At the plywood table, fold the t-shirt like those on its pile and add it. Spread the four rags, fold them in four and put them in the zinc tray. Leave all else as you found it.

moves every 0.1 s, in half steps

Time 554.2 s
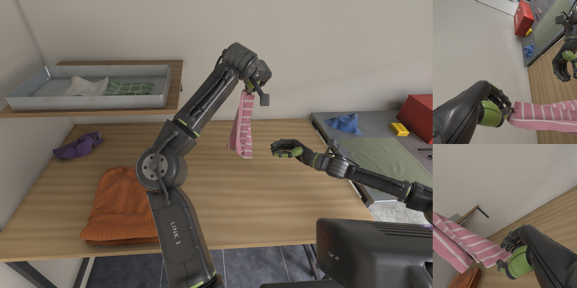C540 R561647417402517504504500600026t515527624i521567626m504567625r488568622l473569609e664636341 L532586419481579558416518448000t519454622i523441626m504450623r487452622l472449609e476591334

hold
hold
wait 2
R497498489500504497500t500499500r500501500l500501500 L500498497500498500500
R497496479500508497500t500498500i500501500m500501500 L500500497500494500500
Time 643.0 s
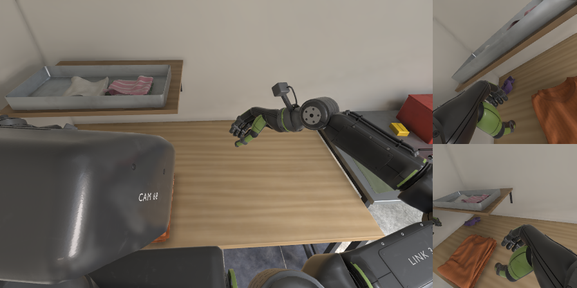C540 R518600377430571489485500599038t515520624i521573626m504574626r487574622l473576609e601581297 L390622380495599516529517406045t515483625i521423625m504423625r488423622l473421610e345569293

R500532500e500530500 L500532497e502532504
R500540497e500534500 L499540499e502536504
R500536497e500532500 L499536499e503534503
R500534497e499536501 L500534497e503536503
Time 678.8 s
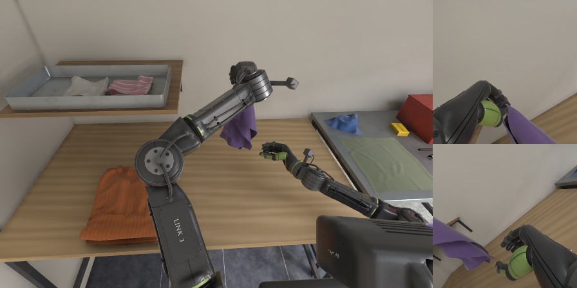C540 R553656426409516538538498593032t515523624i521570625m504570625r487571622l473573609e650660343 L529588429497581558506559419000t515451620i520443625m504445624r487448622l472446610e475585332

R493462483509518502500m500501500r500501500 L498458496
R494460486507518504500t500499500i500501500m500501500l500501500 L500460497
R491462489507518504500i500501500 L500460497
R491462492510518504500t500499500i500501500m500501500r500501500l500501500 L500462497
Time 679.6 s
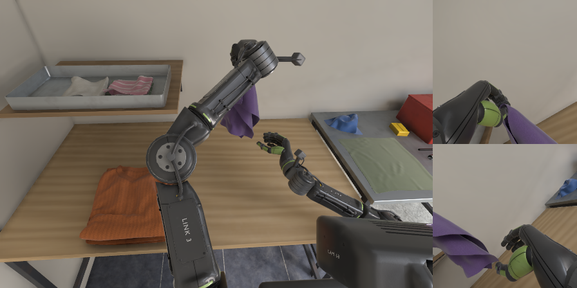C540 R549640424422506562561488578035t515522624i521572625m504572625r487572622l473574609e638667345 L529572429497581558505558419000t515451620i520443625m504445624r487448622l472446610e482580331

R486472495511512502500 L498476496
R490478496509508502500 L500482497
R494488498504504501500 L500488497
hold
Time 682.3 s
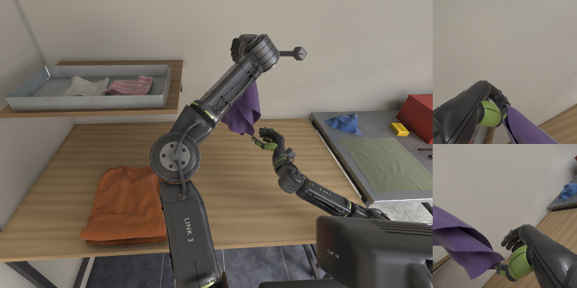C540 R544636426425502566565485574035t515522624i521572625m504572625r487572622l473574609e629667347 L529569429496581559505559419000t515451620i520443625m504445624r487448622l472446610e484579331

R484500512e470510500
R484500512
R482498514
R482498514
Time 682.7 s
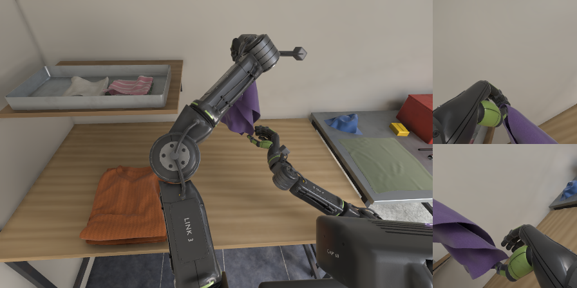C540 R540637430425502566565485574035t515522624i521572625m504572625r487572622l473574609e624668348 L529569429496581559505559419000t515451620i520443625m504445624r487448622l472446610e484579331

R484500512
R486498509
R490498505
R496498502
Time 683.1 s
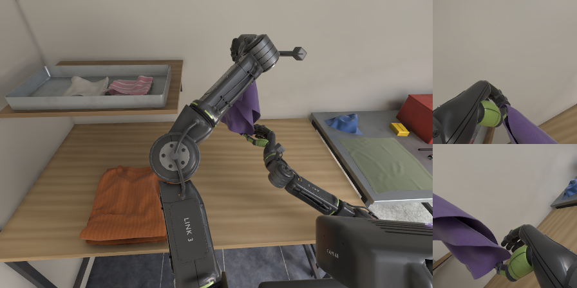C540 R538637432425502566565485574035t515522624i521572625m504572625r487572622l473574609e620668348 L529569429496581559505559419000t515451620i520443625m504445624r487448622l472446610e484579331

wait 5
R501498499
hold
hold
R501496499500496497500t500503500i500498500m500499500r500498500l500498500
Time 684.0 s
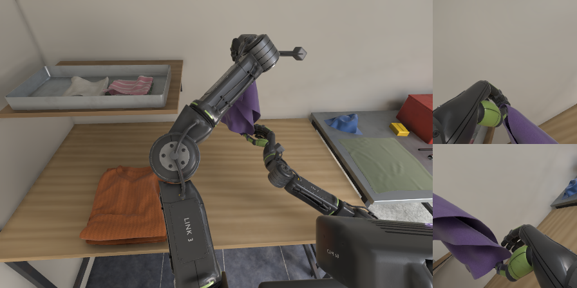C540 R538637432425502566565485574035t515522624i521572625m504572625r487572622l473574609e620668348 L529569429496581559505559419000t515451620i520443625m504445624r487448622l472446610e484579331

R503496500500490494500t501508499i500495499m500498499r500495500l500495500
R503494500498486493500t500502500i500498500m500499500
R504494498498484493500t501509498i500495499m500497499r500495500l500495500
R503492497500484494500t500501501i500497501m500496501
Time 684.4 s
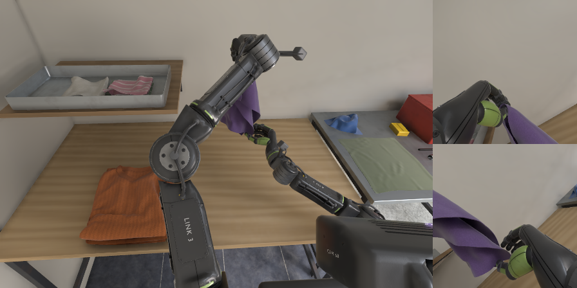C540 R538637432419506559557483580027t515527624i521568625m504570625r487567622l473569609e624665349 L529569429496581559505559419000t515451620i520443625m504445624r487448622l472446610e484579331

R501494499500486494500t500501501i500496501r500496500l500495500
R499494499500486494500t499500501i500496500m500496500
R501494499500488494500t500501500i500498500m500499500r500495500l500495500
R501496499498492496500t500508498i500495498m500497499r500496500l500496500
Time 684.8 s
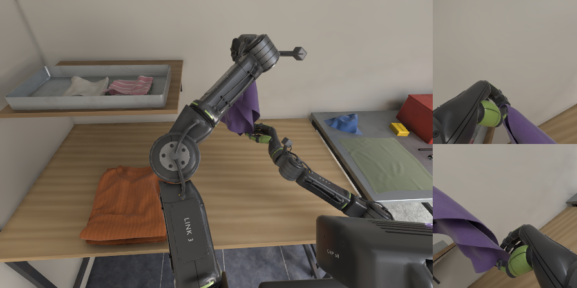C540 R538636432414510550548481586020t515529624i521563625m504565625r487562622l473564609e629662350 L529569429496581559505559419000t515451620i520443625m504445624r487448622l472446610e484579331

R501496499t500502500i500499500m500497500r500500499l500501500
Rt500505499i500497499m500498499r500498500l500499500
Rt500501501i500498501m500496500r500499500l499500500
Rt500503499i500499500m500499500r500497500l500497500
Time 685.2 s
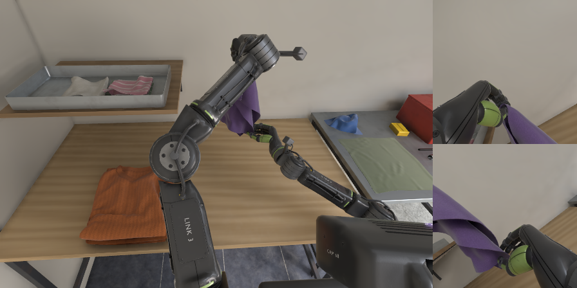C540 R538636432414511549547481586011t515534624i521560625m504561625r487560622l472562609e629661350 L529569429496581559505559419000t515451620i520443625m504445624r487448622l472446610e484579331

Rt501511496i500494498m500497499r500497500l500497500
Rt500502500i500498500m501500500r500497500l500496500
Rt500506499i500496499m500498500
Rt501509497i499495498m500497499
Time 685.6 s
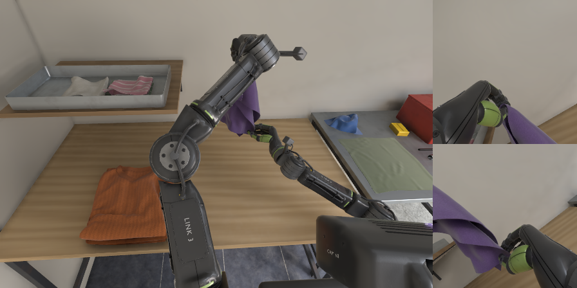C540 R538636432414511549547481586002t516541622i521556624m504560625r487556622l472558609e629661350 L529569429496581559505559419000t515451620i520443625m504445624r487448622l472446610e484579331

Rt501513495i499493497m500496498r500498500l500499500
Rt501513495i500492498m500496499l500499500
Rt502515493i500490497m500496499
Rt503520490i499487495m500495498r500499500l500499500
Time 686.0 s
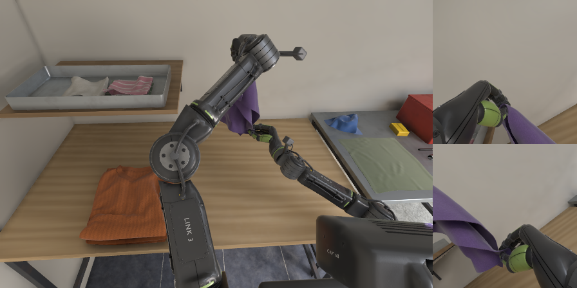C540 R538636432414511549547481586000t516545621i521556625m504556623r487555622l472557609e629661350 L529569429496581559505559419000t515451620i520443625m504445624r487448622l472446610e484579331

Rt503520490i499486494m500495498r500498500l500498500
hold
Rt503520490i499485494
Rm501496499r500499500l500499500
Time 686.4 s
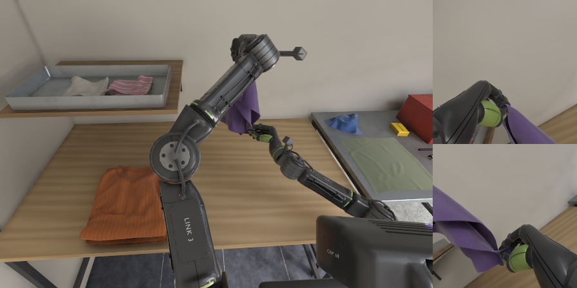C540 R538636432414511549547481586000t515546621i521556625m504555623r487553622l472555609e629661350 L529569429496581559505559419000t515451620i520443625m504445624r487448622l472446610e484579331

Ri498484494m501496499l500499500
Rt503520490l500499500
Rm500495498r500499500l500499500
Ri500483493l500499500
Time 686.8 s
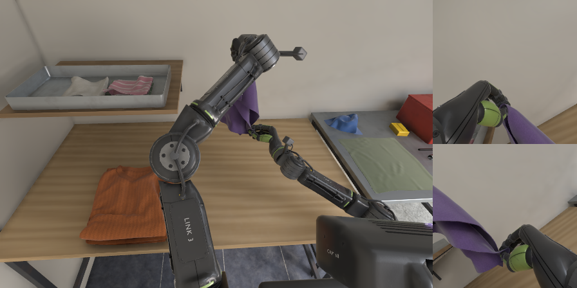C540 R538636432414511549547481586000t515546621i520556625m504554624r487552622l472554609e629661350 L529569429496581559505559419000t515451620i520443625m504445624r487448622l472446610e484579331

Rt504521490r500499500l500499500
Rm501495498r500499500l500499500
Rm501495498r500499500l500499500
Rm501494498r500499500l500499500
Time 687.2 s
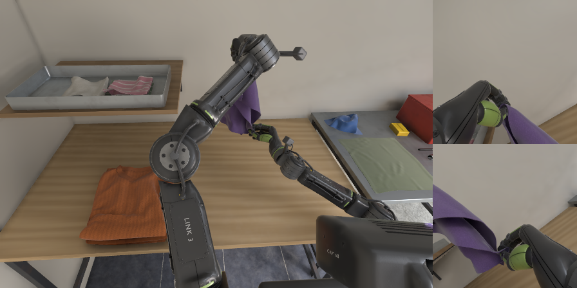C540 R538636432414511549547481586000t516548621i525555625m504554624r487551622l472553609e629661350 L529569429496581559505559419000t515451620i520443625m504445624r487448622l472446610e484579331

Rt502520489i495483493r500499500
Rl500499500
hold
Ri498482492r500499500
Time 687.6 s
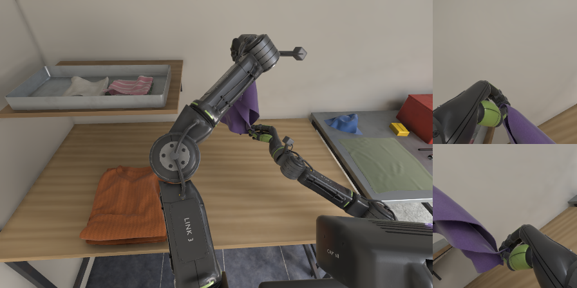C540 R538636432414511549547481586000t515548621i521555626m504553624r487550622l472552609e629661350 L529569429496581559505559419000t515451620i520443625m504445624r487448622l472446610e484579331

hold
hold
hold
hold
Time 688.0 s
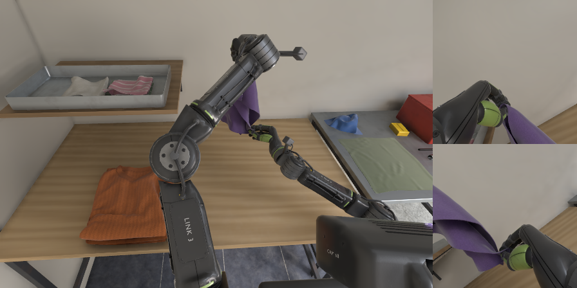C540 R538636432414511549547481586000t514548621i520555626m504553624r487549622l472552609e629661350 L529569429496581559505559419000t515451620i520443625m504445624r487448622l472446610e484579331

hold
hold
hold
hold
hold
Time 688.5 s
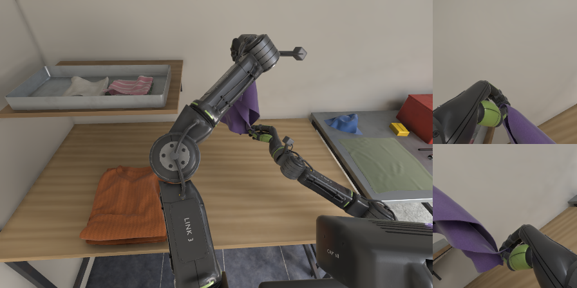C540 R538636432414511549547481586000t514548621i520555626m504553624r487549622l472552609e629661350 L529569429496581559505559419000t515451620i520443625m504445624r487448622l472446610e484579331

R511494499498498496500 L496500496
R524488500495494490500e536464505 L490506496497500500500
R538480499493492483500e553438507 L484514497496500499500
R548474500492490476500 L481520497496500499500
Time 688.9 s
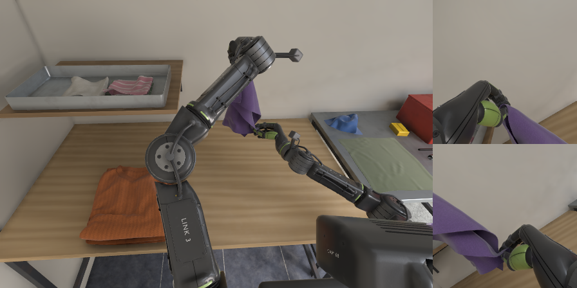C540 R544634432413520545541481589000t514548621i519555626m504553624r487549622l472552609e636654351 L527572429497582557505557418000t515451620i520443625m504445624r487448622l472446610e482580331

R550470501491490474500 L478526494493500499500
R547468502491490474500 L478530494492500500500e481508497
R543464500494490471500 L480534496492502500500e481508497
R540462501495492469500 L481536494493500499500
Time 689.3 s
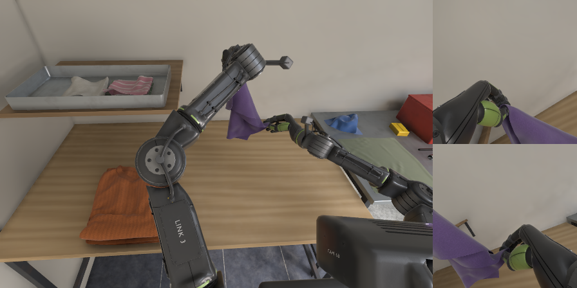C540 R554628432416540537531478593000t514549621i519556626m504554624r487549622l472552609e647636350 L522579428497585552505552415000t515451620i520443625m504445624r487448622l472446610e477582330

R535460499498496469500 L484540494491500498500
R530460497500498470500 L486540495491500498500
R525458499501498469500 L486544495491500498500
R523456499501498469500 L487548494491500498500
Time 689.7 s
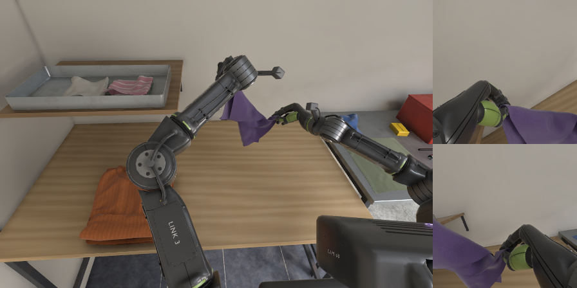C540 R561620433427558536524472593000t514549620i519556626m504554624r487549622l472552609e650622349 L519589428498588547506547412000t515451620i520443625m504445624r487448622l472446610e472585330

R521454497502498470500e497442492 L487550494490500496500
R520454496502498470500 L487550494490498494500
R517452496502498470500 L488552495490498494500
R514452496501498469500 L491552495491500495500e483518501
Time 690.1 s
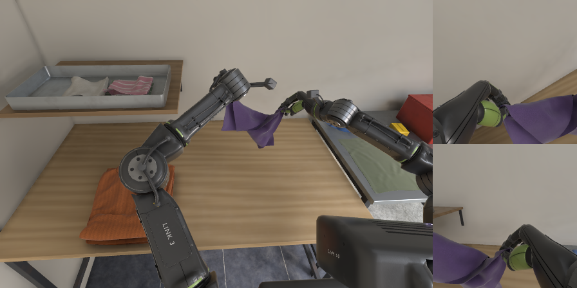C540 R565611432441572536516466593000t514549620i519556626m504554624r487549622l472552609e649611347 L517600427501592540509540409000t515451620i520443625m504445624r487448622l472446610e468590331

R511452497501498469500 L491550495491500495500
R505454497502498470500 L494548495490498494500
R503456497502498470500 L498548496491498492500
R500456497504500469500 L503546497491500492500
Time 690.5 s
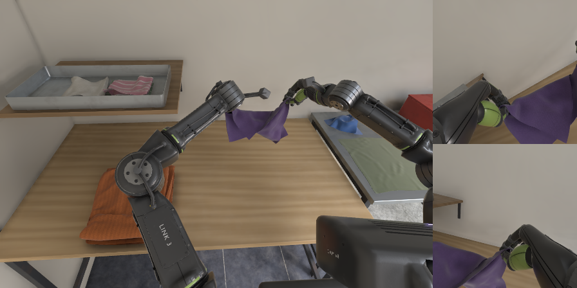C540 R567602432458583536506463593000t514550620i519556626m504554624r487549622l472552609e643602347 L516612426506594534511533406000t515451620i520443625m504445624r487448622l472446610e465594332

R497456497505500470500 L508544497493500493500
R494458498505502470500 L514542496493498493500
R496460496507504471500 L522540496491498492500e508508509
R496460496508504473500 L530540497492500491500
